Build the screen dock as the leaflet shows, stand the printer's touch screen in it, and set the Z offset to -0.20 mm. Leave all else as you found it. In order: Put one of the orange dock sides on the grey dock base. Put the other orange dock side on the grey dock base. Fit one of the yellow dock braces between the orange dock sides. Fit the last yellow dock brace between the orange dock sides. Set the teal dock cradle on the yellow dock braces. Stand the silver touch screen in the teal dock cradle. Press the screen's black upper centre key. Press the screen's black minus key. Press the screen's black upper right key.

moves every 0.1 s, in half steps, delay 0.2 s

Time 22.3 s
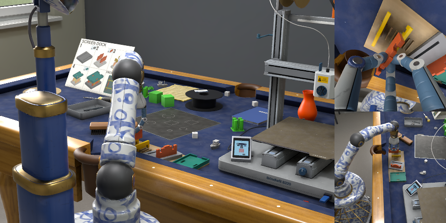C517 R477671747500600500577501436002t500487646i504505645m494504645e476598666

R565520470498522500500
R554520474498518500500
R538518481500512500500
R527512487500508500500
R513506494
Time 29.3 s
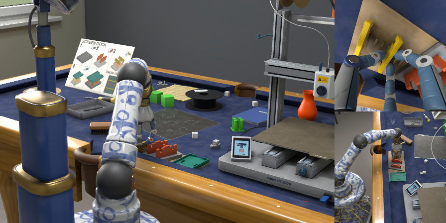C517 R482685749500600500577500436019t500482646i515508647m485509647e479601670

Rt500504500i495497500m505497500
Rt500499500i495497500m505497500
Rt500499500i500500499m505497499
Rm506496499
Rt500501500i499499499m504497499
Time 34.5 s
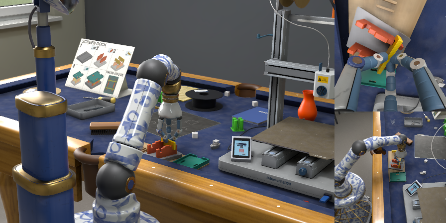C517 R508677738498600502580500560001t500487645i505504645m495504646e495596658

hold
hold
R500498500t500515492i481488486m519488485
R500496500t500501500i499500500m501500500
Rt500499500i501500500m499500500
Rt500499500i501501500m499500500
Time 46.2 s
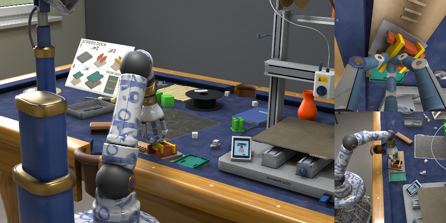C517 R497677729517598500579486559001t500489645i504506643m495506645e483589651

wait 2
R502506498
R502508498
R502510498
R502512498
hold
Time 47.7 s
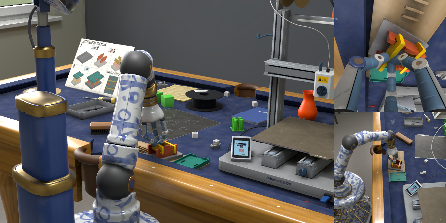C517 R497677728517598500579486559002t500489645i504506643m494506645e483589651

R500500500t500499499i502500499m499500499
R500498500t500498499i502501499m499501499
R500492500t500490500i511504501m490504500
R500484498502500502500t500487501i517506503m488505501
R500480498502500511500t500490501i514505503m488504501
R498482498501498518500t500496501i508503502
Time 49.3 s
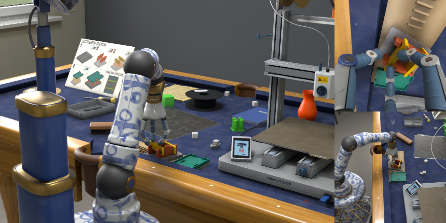C517 R494675726500600501580500560032t500474646i518512644m478512646e486588648

R500530500i511504507m500500501
Ri515507508
Ri517508509m500501502
Ri520510510m499502503
Ri523511511
Ri525512511
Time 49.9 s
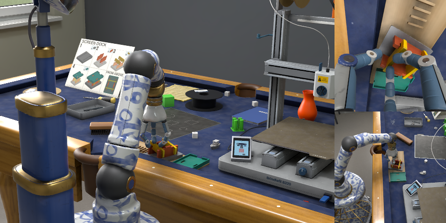C517 R495676726501600501580499560026t500474646i512507640m479512645e486588649

Ri527513511m498502503
R497518504i530514511
R497504504i532515511m497502503
R499490504i533515510
R498478502i532515508m499500500
R498472502i525512504m501499498
R498468500i505503500
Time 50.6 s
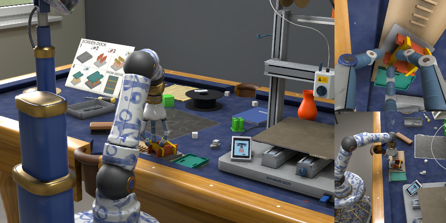C517 R494674726500600501580499560036t500474646i522512648m477514648e486588648

R498474498i484493497
Ri479490495
Ri482491495
hold
hold
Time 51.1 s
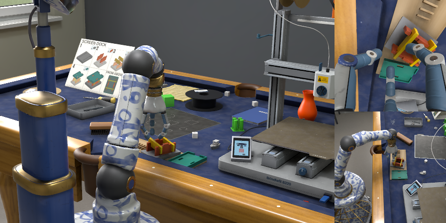C517 R494668726500600500580500560042t500474646i532517650m478513646e485587647

R499502508t500504500i495498500m504497500
R497502516
R496502520t500504500i496498500
R498502520500502500500t500504500i495497500m504497500
R498502520t500504500i495497500m504498500
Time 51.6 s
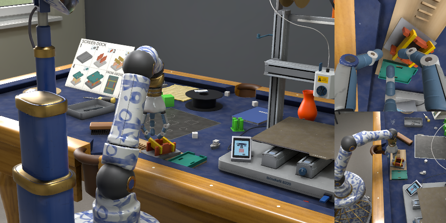C517 R494669727500600500580500560030t500477646i521512647m481511647e485588648

R496502520t500504500m504498500
R494502519500502498500t500504500i495497500m504498500
R496504520t500504500i495497500m504497500
R496502520t500504500i495497500m504497500
R497502518t500504500i495497500m504497500
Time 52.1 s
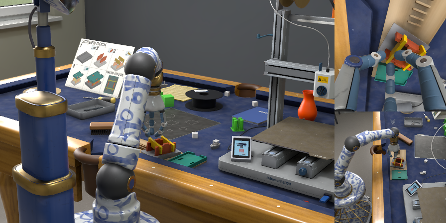C517 R493669733500600500581500559018t500483646i515509647m486508647e486590653

R497502518t500504500i495497500m505498500
R497502516500502500500t500504500i495497500m505498500
Rt500505500i495497499m505497500
Rt500505500m505497499
R500498500t500505500i497498499m504498499
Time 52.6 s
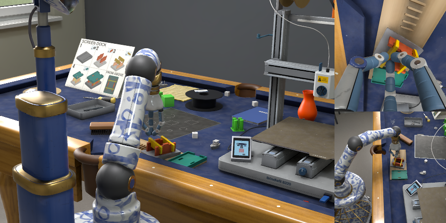C517 R492670737500600500582500558004t500489646i508504647m492505647e486593657

Ri498499499m502499499
Rt500504498i493496497m507496497
Ri492496496
Rt500504497
Rt500504498m507496496
R500502500
R500506500
R502512502502500500500
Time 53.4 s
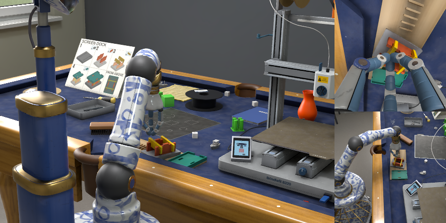C517 R492670738500600500582500558000t500492647i506503648m494503648e486593658

R502516502i493496496m506496496
R500518502i494496496
R498518502
R498518502
R498520502
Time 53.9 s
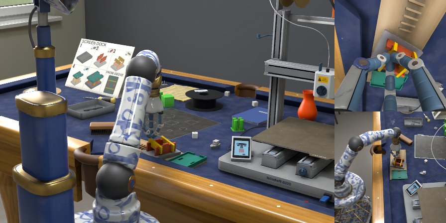C517 R492673738500600500582500558000t500492647i506503647m494503647e487594658

R500524502m506497497
R500522502
Rm505497497
Rt500504498
Ri495497497
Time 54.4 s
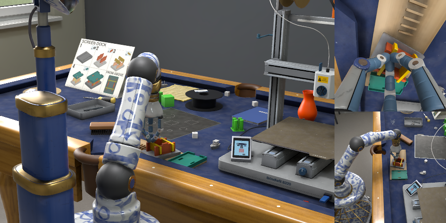C517 R491677739500600501582500558000t500492647i506503647m494503647e487595659

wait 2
R498506500
R498510500
R500514500
R500516500t500503498
Rt500514492i482489487m518489487
R500516500t500524482i470482472m530482472
Rt500530477i465479462m535479462
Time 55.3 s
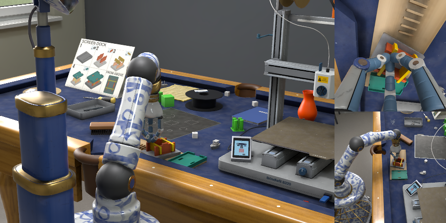C517 R491677739500600501582499558000t500492647i506503647m494503647e487594660

Rt500524483i470483472m529482472
Rt500517489i477487481m523486481
Rt500511493i484491488m516491488
R500510500t500506495i489494492m510493492
R500498500t500490501i504503500m495502500
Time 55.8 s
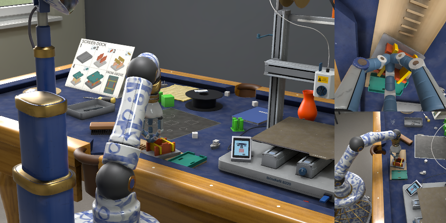C517 R491678739500600501582499558000t500493645i505502645m495502645e487595660

R500482500t500459505i535520506m465519506
R502466498500502500500t500440502i550530504m449529504
R509462494500508500500t500450500i551530501m449529501
R525476486500524500500t500471496i532519496m468519496
R541490479500540500500m486509496
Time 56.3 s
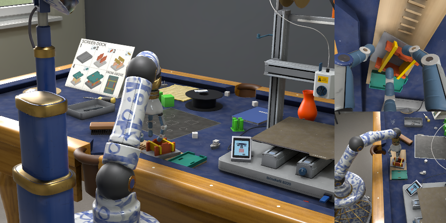C517 R492673739500600501582500557078t500448650i538522651m461521651e487594659

R552496471500552500500t500497499i504503498m496503498
R557500466498558500500m500501499
R560500464498560500500t500501500
R561500467500560500500i499499500m501500500
R563500467500560498500m501500500
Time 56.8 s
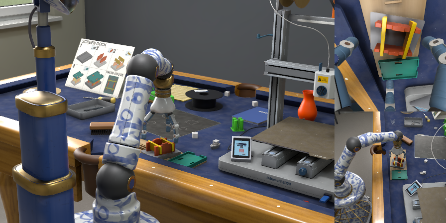C517 R504671732500600500598500518122t500431646i560535647m440534647e488591654

R562502465500558498500
R564510463498558500500
R566516464498558500500t500501501i499500500m501500500
R561518467500552500500
R555516470500542498500
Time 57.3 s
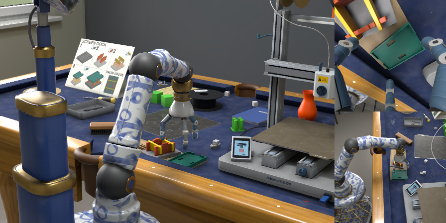C517 R521672723500600500593500464120t500432646i559534647m441534647e490590650

R541512477500530498500
R527510485498520500500
R514504492500510500500
R505502497500504500500
hold
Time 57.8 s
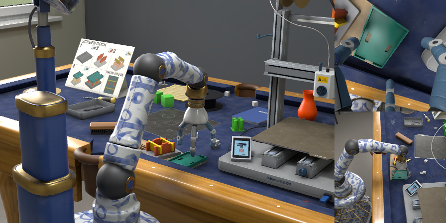C517 R532676717500600500578500437119t500433647i559534647m441534647e493590649

hold
Rt500496501i492495500m509495500
Rt500495501i481489501m520489501
Rt500495501i481489501m520489501
Rt500494500i484491500m516491500
Rt500494499i491495499m508495499
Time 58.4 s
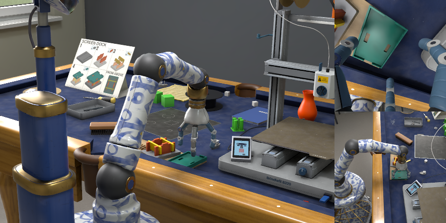C517 R532676717500600500577500437111t500429648i552530647m449530647e493590649

Rt500493499
Rt500493498
Rt500493499
Rt500493498
hold
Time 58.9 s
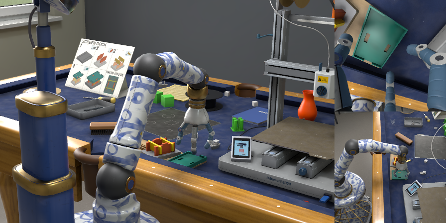C517 R532676717500600500577500437093t500420647i536521647m464521647e493590649

Rt500497499
hold
R500502500
R500518500e508502500
R500538498
R502548498
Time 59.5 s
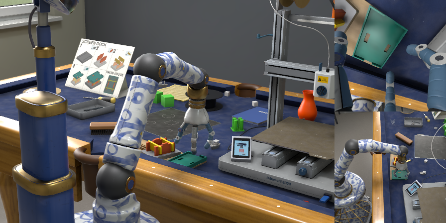C517 R532676717500600500577500437098t500412645i536521647m464521647e493590649

R502548498
R500542500
R500534500
R500520500
hold
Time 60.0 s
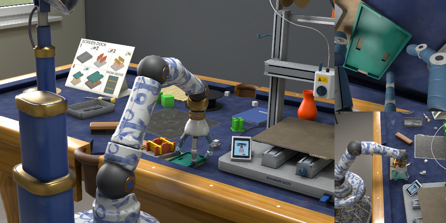C517 R533687716500600500577500437098t500412645i536521647m464521647e496592652

Rt500498499
Rt500497498
Rt500509502i497498500m503499500
Rt500512503i496497500m504497500
Rt500512503i495497500m504497500
Rt500508501i495497500m500499500
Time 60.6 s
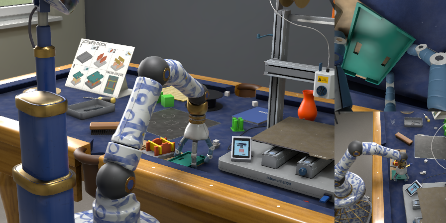C517 R533690716500600500577500437098t500412644i536521647m464521647e496593652

hold
Ri495496499
Ri495495499
Rm500499499
hold
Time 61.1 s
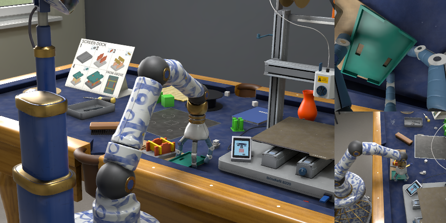C517 R533690716500600500577500437091t500420645i533522647m465521647e496593652

Rm500499500
Rm500499500
hold
Rt500522502i491491497m509494498
Rt500537501i476482489m525485491
Rt500549498i462474477m538477480
Rt500549497i460469473m540472477
Ri467467476m532470479
R502498502t500548497i481467483m520470485
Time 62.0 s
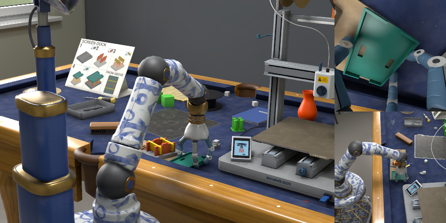C517 R533690716500600500577500437077t500427645i520525644m477525644e496593652

R505496505i489469488m513470488
R508494510i490468488m512470488
R512488514500502498500
R512478514500504498500t500548498i490467488m511469488
R510464512500506500500i491467488m510469488
